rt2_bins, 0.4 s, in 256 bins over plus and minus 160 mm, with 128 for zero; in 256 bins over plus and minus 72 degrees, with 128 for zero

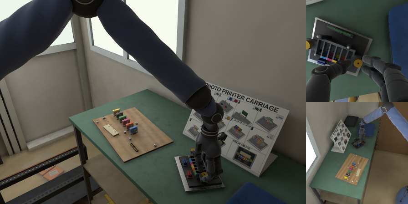R -186 -1040 73, -1 1 -100, -100 3 1, 27, tips 0 -25 177, 15 24 178, -15 24 178. Base. Camera -692 -567 736, 79 -39 -47, -45 -89 -1

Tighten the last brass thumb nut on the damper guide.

0 128 128 127 128 128 138 209 128 128 128 128 128 128 128 128 128 128 128 128
